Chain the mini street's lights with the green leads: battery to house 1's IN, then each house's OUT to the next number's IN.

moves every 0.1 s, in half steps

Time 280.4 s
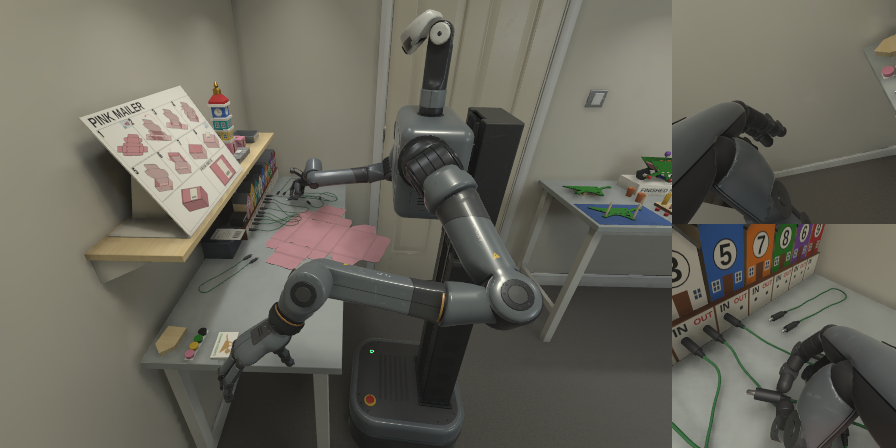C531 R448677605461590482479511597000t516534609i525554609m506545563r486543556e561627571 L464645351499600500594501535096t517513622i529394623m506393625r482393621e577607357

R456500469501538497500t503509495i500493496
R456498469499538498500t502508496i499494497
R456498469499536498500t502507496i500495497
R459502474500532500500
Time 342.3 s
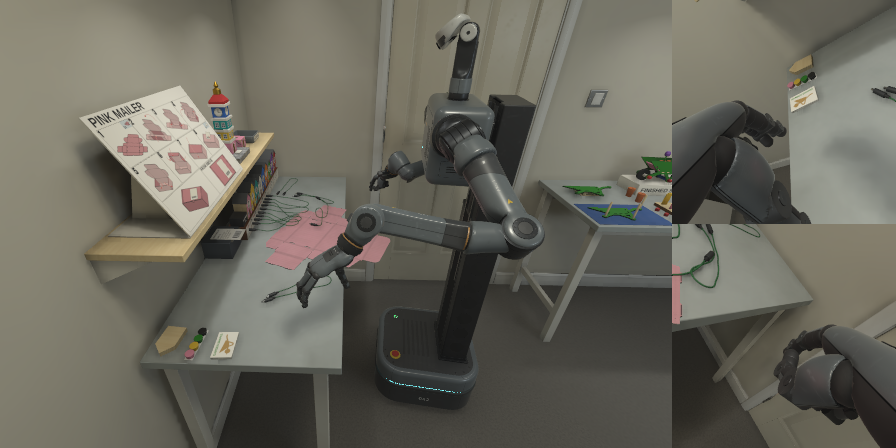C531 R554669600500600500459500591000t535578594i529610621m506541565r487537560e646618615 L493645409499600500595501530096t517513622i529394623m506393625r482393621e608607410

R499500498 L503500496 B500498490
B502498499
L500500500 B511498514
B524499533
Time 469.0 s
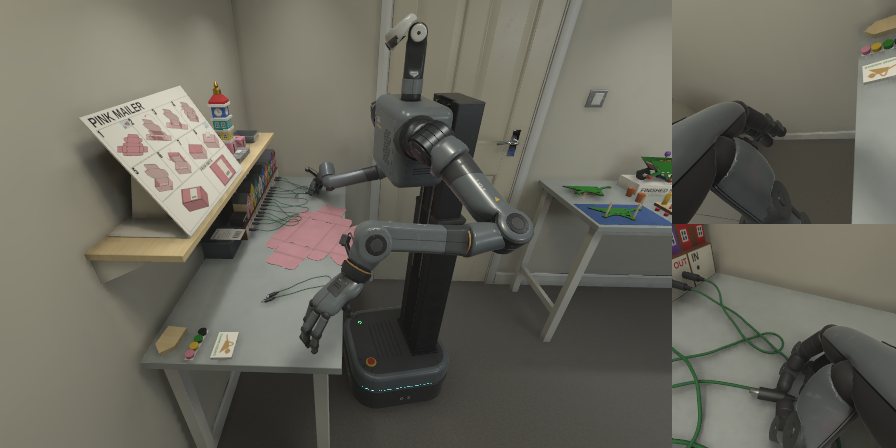C531 R467688643452588498509507599000t517533607i525554609m506544572r487540563e576631604 L497645379499600500581501559096t517513622i529394623m506393625r482393621e604607416

R500486500i500496498m500500497r500500497
R500480500t501502500i500497499m500500497
R500480500r500501499
R500486500
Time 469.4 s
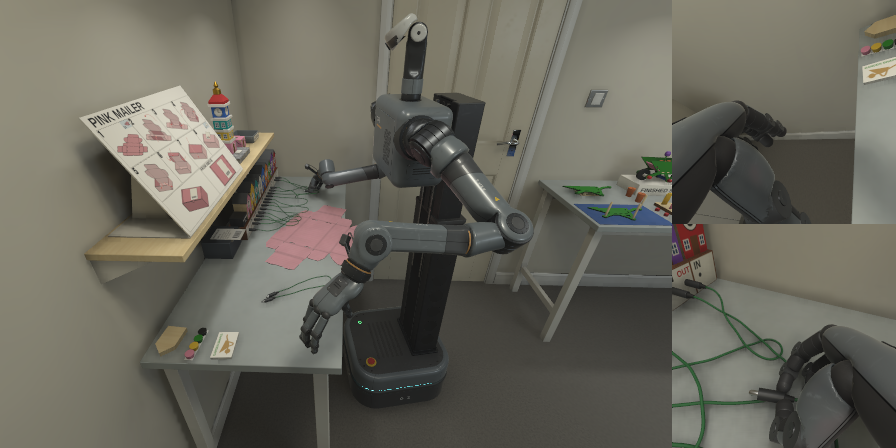C531 R467685643452587498509507599000t517532608i525554609m506544568r487541560e576631604 L497645379499600500581501559096t517513622i529394623m506393625r482393621e604607416

Rt501503499
hold
hold
R500492500t501505498i500496497
R496482502i500495497m500500498r500501498
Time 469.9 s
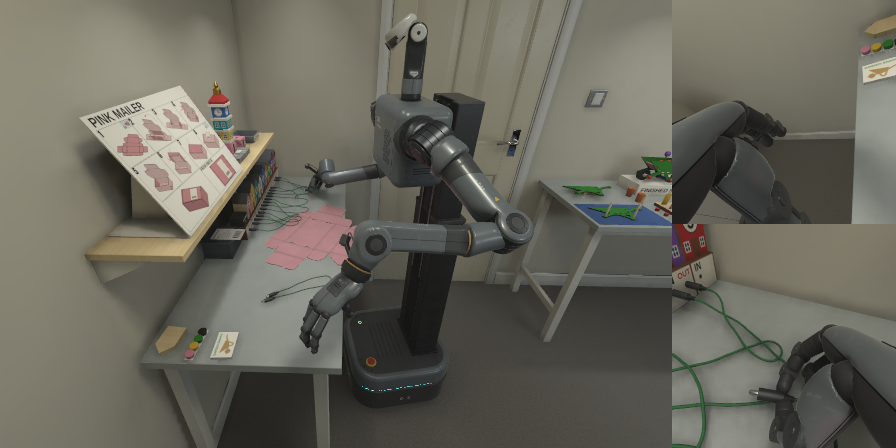C531 R467684643452588498509507599000t517532608i525554609m506544568r487541560e577631604 L497645379499600499581501559096t517513622i529394623m506393625r482393621e604607416

R481476506498502498500t501506498m500500497
R463474513498504496500m500500497r500501497
R438480522495508495500m500501498e430510523
R421488528493510493500e407512526
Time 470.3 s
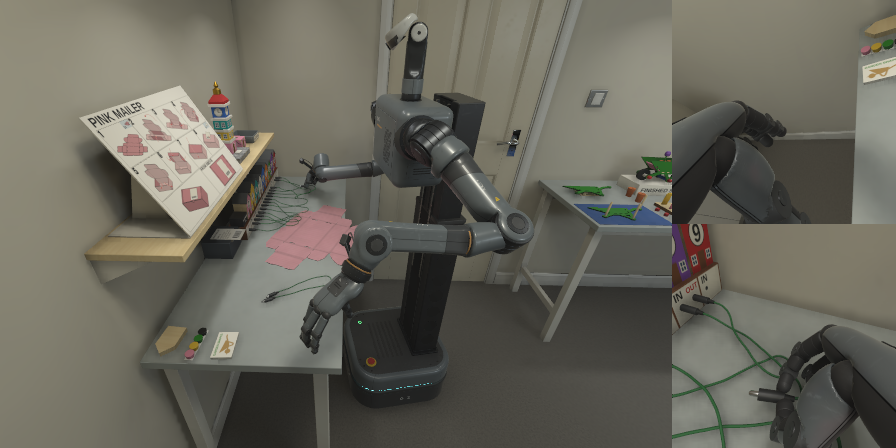C531 R462679645453588498511508599000t517533608i525554609m506544565r487542558e568632607 L497645379499600500581501559096t517513622i529394623m506393625r482393621e604607416

R411490531493510493500t501506498i499494497m500501499e392510522
R407494532491510493500t501507497i499493496m500500499e387504514
R415498527493510495500t502508496i500492495e394496509
R426502521493508495500t502509496i499491494
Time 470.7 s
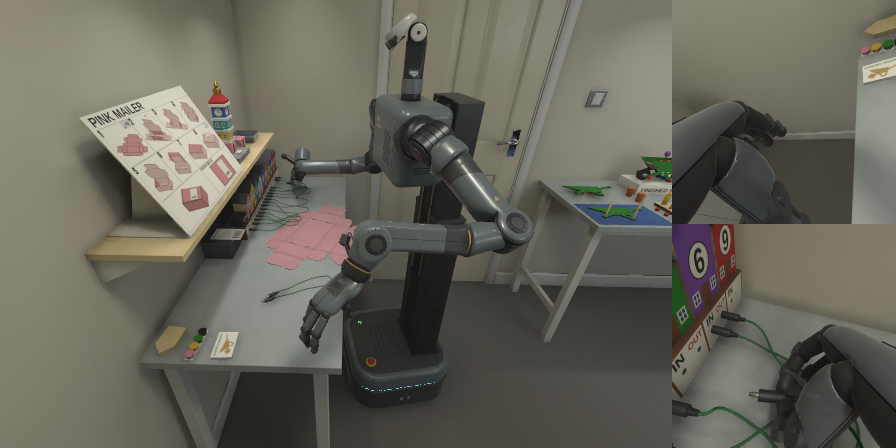C531 R441678652458591496520514597000t516533607i525554609m506545564r486543557e545633611 L497645379499600499581501559096t517513622i529394623m506393625r482393621e604607416

R443508515t502510496i499490494
R459512509t503512495i499489493
R474514503500502500500
R486510500t503509496i499491494r500500499
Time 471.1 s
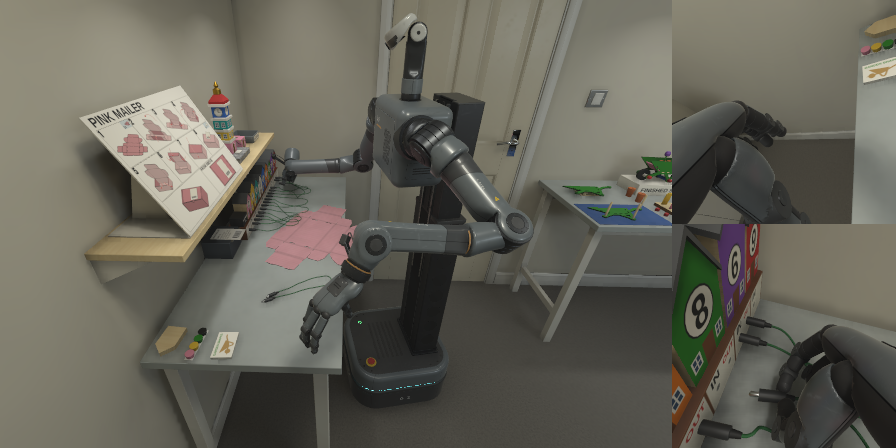C531 R431680655459591495523516596000t516534607i525554609m506545564r486543557e533632610 L497645379499600499581501559096t517513622i529394623m506393625r482393621e604607416

R494504499t503506497i500494496m500500499
Rt503505498i500495497
hold
hold
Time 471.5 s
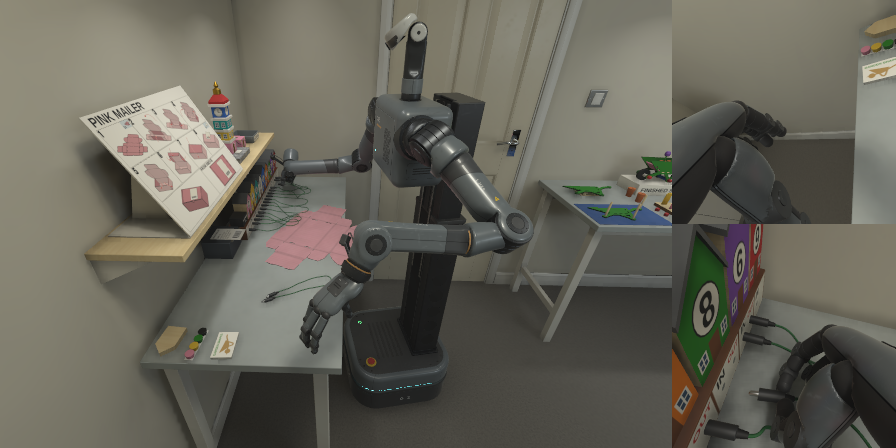C531 R430681654459591495523516596000t516533608i525554609m506545563r486542556e532632610 L497645379499600500581501559096t517513622i529394623m506393625r482393621e604607416

hold
R494502501
R488504500500504502500
R482506500501506504500
